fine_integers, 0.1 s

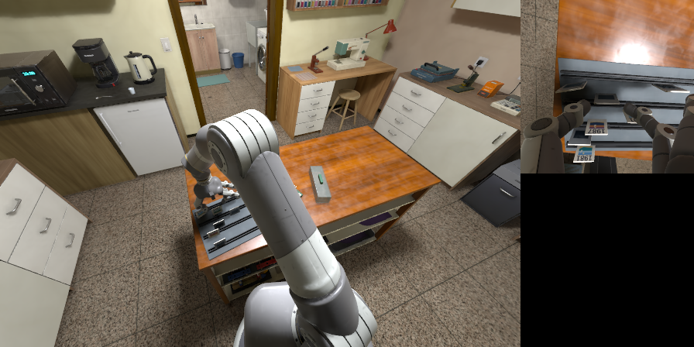R 539 323 84, 3 -6 -100, 44 -89 6, 57, tips 0 -41 176, 30 125 156, 0 39 178, -30 125 156. Camera 20 151 832, 68 -5 -73, -7 -100 0
53860,32341,8433,30000,7006,196,5717,0,-4123,17608,3034,12523,15643,0,3924,17779,-3034,12521,15644

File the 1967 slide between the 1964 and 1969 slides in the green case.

53859,32257,7216,30000,6996,190,5808,0,-4087,17614,3034,12557,15605,0,3936,17772,-3034,12557,15605
